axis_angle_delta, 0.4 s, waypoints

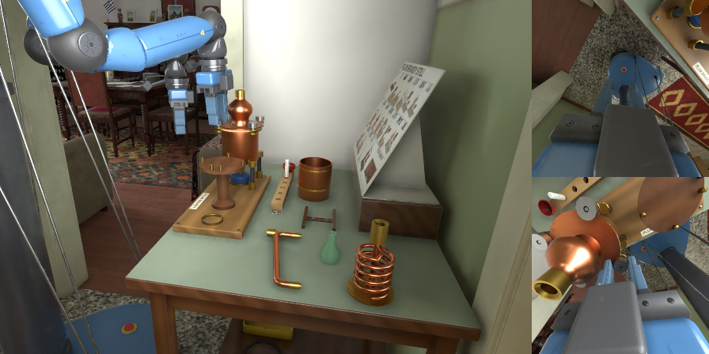R 403 126 991, 5 3 -100, -51 -86 -5, 29. L 274 266 930, 0 0 -100, 26 -97 0, 29. Base. Camera 473 -802 1176, 6 93 -35, 100 -6 2

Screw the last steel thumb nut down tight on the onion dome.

right position: 0.0 0.0 0.0; rotation: -0.05 -0.03 1.00 50.5; gripper: 2.9
left position: 0.0 0.0 0.0
base: 0.0 0.0 0.0
